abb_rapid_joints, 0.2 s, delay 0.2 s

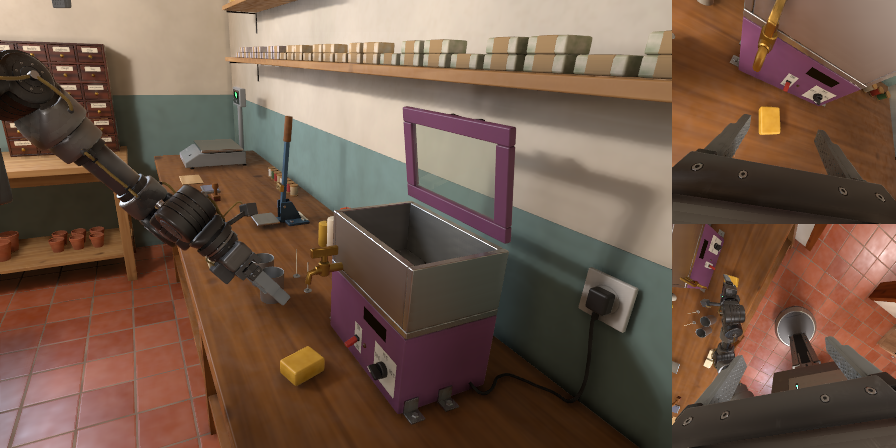R joints 168 -12 -133 82 -6 80 -138, 382 68 650, 0 0 -100, 0 -100 0, 110. L joints 21 33 -34 120 8 -100 81, 547 323 187, 58 33 -75, 72 -64 28, 89. Torso joints 882. Camera 890 -292 592, -32 88 -36, 94 35 3
T_ROB_R: MoveAbsJ [167.6,-12.3,-132.7,82.2,-6.1,80.4,-137.6], vmax, fine, tool0;
T_ROB_R: g_MoveTo 110.0;
T_ROB_L: MoveAbsJ [21.0,32.7,-34.1,120.3,8.3,-100.1,81.1], vmax, fine, tool0;
T_ROB_L: g_MoveTo 89.0;
Set_torso [882.4];

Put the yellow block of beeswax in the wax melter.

T_ROB_R: MoveAbsJ [167.5,-12.3,-132.8,82.2,-6.1,80.4,-137.7], vmax, fine, tool0;
T_ROB_L: MoveAbsJ [25.6,20.0,-29.0,100.6,10.2,-106.1,73.3], vmax, fine, tool0;
